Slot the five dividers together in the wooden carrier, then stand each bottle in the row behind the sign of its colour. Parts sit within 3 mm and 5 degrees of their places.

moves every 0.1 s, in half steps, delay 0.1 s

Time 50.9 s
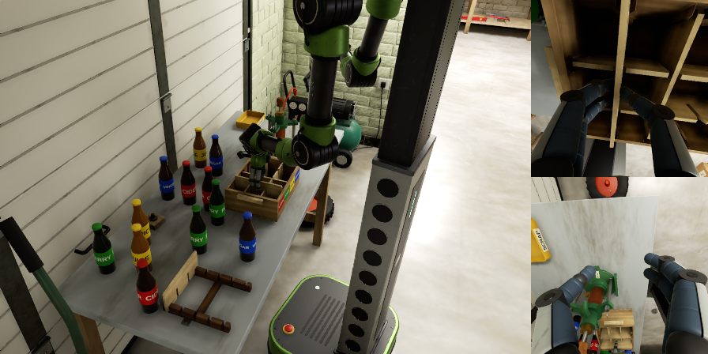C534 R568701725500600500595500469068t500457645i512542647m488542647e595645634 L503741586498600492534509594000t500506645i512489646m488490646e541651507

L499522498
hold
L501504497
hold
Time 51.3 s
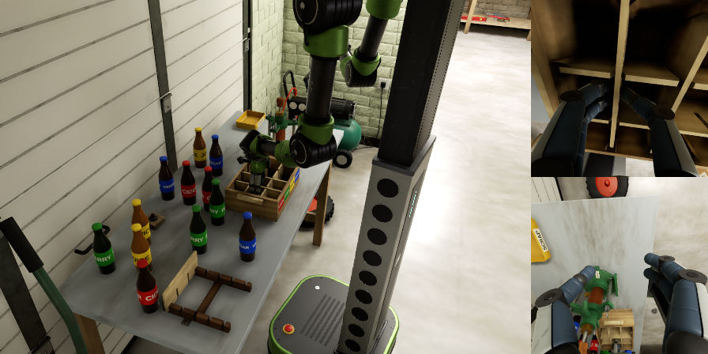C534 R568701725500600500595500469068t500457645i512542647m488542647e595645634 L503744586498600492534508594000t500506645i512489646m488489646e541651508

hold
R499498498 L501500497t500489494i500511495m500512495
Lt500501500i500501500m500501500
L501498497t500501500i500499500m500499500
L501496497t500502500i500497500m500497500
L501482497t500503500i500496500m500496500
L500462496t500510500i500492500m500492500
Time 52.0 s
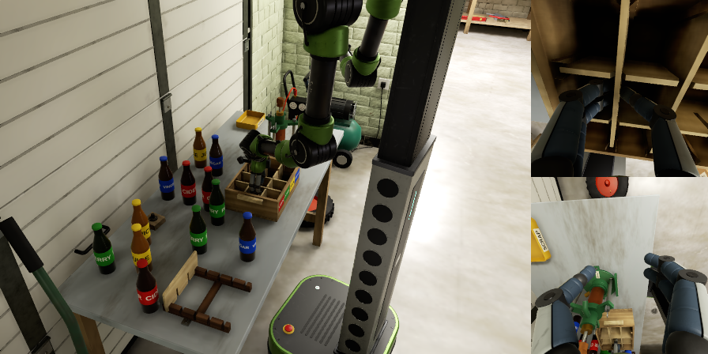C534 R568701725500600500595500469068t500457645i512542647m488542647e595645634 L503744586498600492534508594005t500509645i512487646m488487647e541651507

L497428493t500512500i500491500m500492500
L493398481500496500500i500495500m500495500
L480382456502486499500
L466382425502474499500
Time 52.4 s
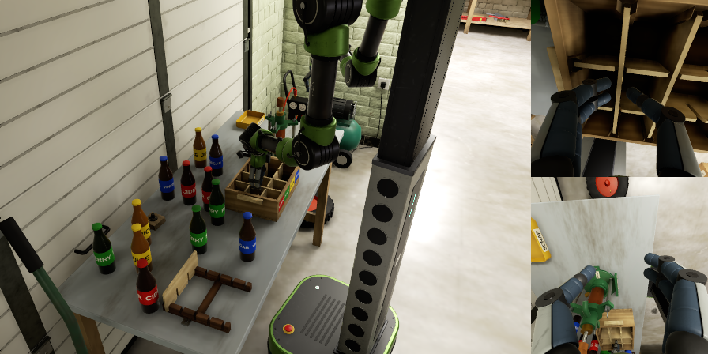C534 R568701726500600500595500469068t500457645i512542647m488542647e595645634 L502733585498600492533508594024t500520645i512479646m488480647e544651502

L450396395502464499500
L441412375502456499500
L434428362502450499500
L431440355500446500500
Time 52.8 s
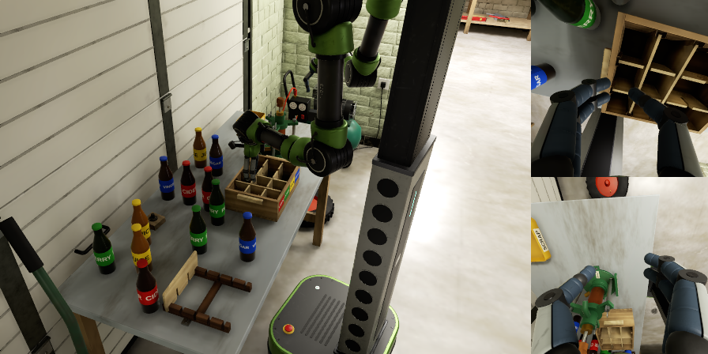C534 R568701725500600500595500469068t500457645i512542647m488542647e595645634 L494717570500600494515506599025t500521645i512479646m488480647e554649495

L429454349500442500500
L428464347501438502500
L428476346501436502500
L427486344501434502500
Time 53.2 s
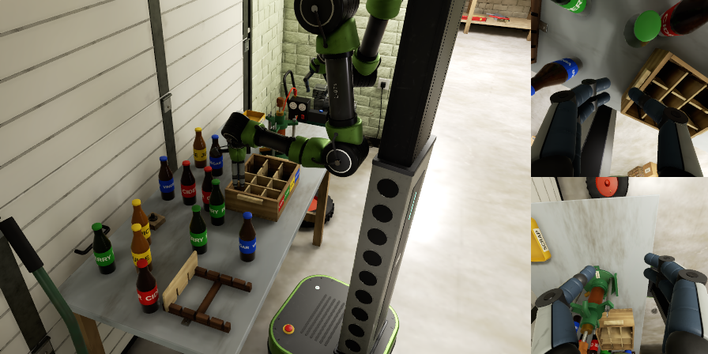C534 R568701725500600500595500469068t500457645i512542647m488542647e595645634 L483710548502600496485505599025t500521645i512479646m488480647e564648498

L426496342501434502500
L426506342501434502500
L426516342501434502500
L426524342501434502500
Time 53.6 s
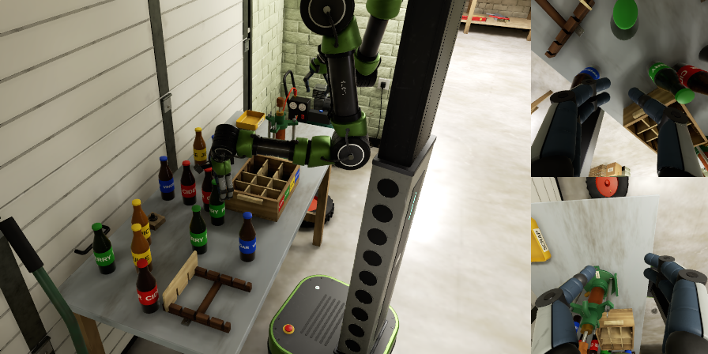C534 R568701725500600500595500469068t500457645i512542647m488542647e595645634 L472709524503600498452503588025t500521645i512479646m488480647e564648507

L427534344499436503500
L428542346500438504500
L429554349500440504500
L430564353500444504500
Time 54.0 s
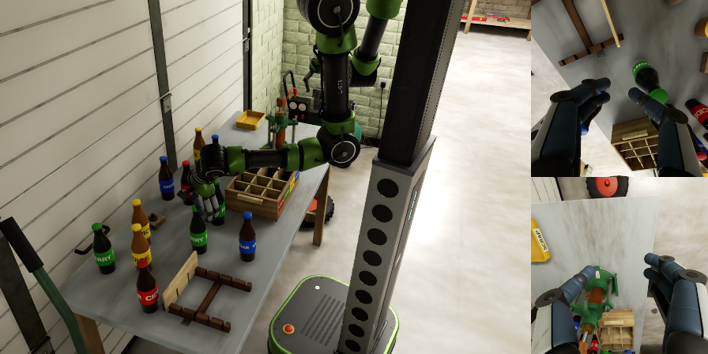C534 R568701725500600500595500469068t500457645i512542647m488542647e595645634 L460714501502600500426502567025t500521645i512479646m488480647e554650511

L436576362499448503500
L442584374499454503500
L457586403499462503500
L470580432499472503500
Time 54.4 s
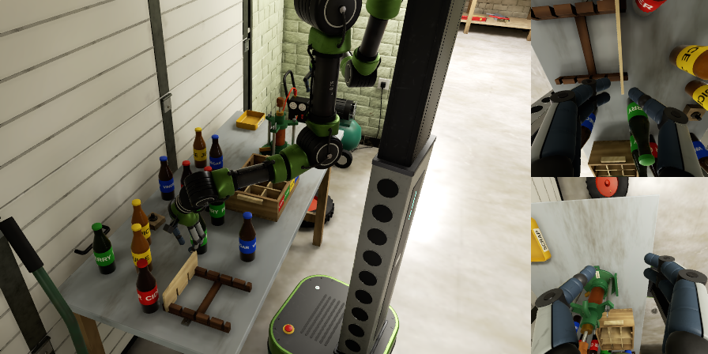C534 R568701725500600500595500469068t500457645i512542647m488542647e595645634 L450725481501600501410501544025t500521645i512479646m488480647e541651507

L486556463498482501500
L494532483
L500512494498496501500
hold
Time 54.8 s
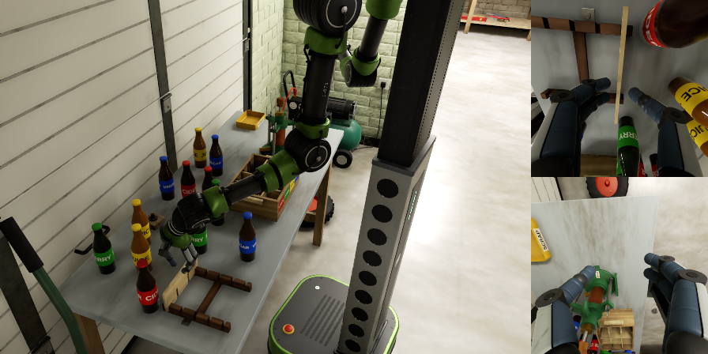C534 R568701725500600500595500469068t500457645i512542647m488542647e595645634 L447734475501600501406501535025t500521645i512479646m488480647e537651505

hold
hold
L501530497t500496500i500504500m500506499
L503558497499500503500m500506499
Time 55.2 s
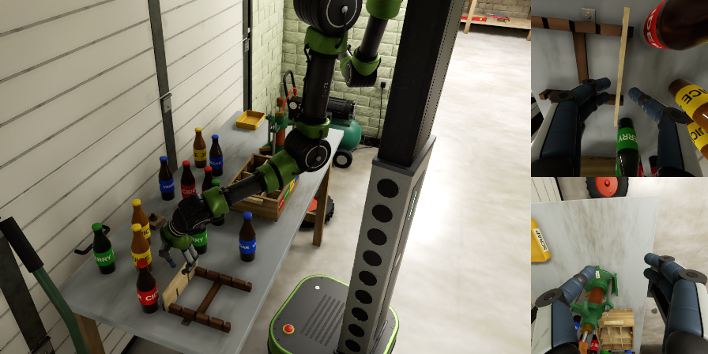C534 R568701725500600500595500469068t500457645i512542647m488542647e595645634 L447734475501600500406500535025t500521645i512479646m488480647e536651505

L503566497i500504500m500505500
L501552497t500496500i500504500m500504500
L501530497t500496500i500504500m500504500
Li500504500m500505500
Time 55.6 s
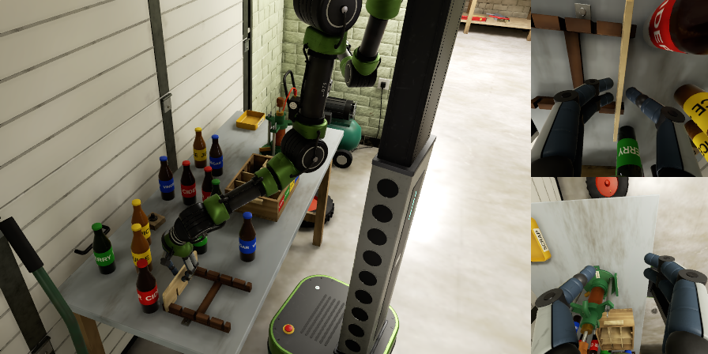C534 R568701725500600500595500469068t500457645i512542647m488542647e595645634 L447743475500600500406500535014t500516645i512484646m488486646e534651503

Lt500496500i500505500m500505500
Lt500496500i500505500m500504500
Lt500496500i500505500m500505500
L502496499t500496500i500505500m500505500
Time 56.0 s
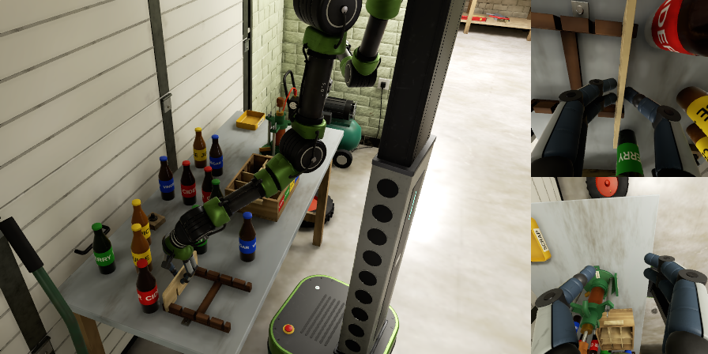C534 R568701725500600500595500469068t500457645i512542647m488542647e595645634 L447744474499600500406500535005t500512645i512489646m488490647e533651503

L502482499t500501500i500505500m500500499
L502460499t500496498i500503499m500504498
L502420499500502500500t500486493i500510495m500511495
L502384499500506500500t500476487i500516491m500518492
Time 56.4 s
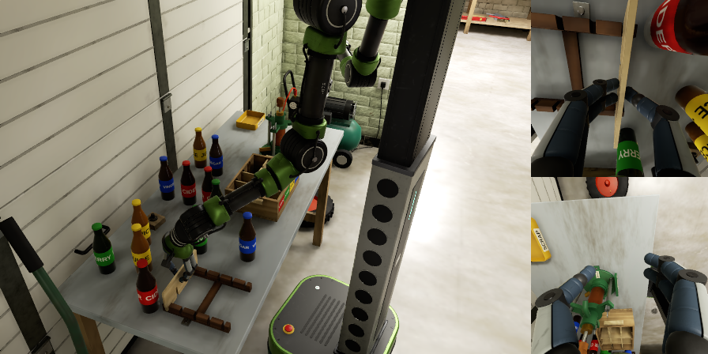C534 R568701725500600500595500469068t500457645i512542647m488542647e595645634 L447741474499600500406500535003t500512645i512492647m488492646e536651504

L504354505499514498500t500475486i500518490m500519490
L509338512499522498500m500519490
L520338535499530498500t500477487
L531350561499534498500i500518490
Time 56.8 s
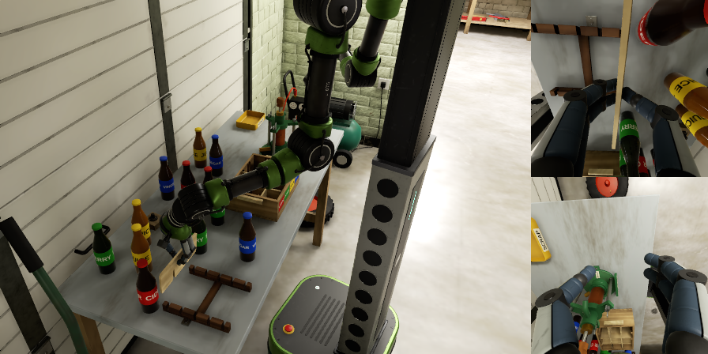C534 R568701725500600500595500469068t500457645i512542647m488542647e595645634 L448719476499600499409500542000t500509644i512492646m488493646e541651507

L546380596500538496500
L559410623500540496500
L569440645500542496500
L575462656499544498500
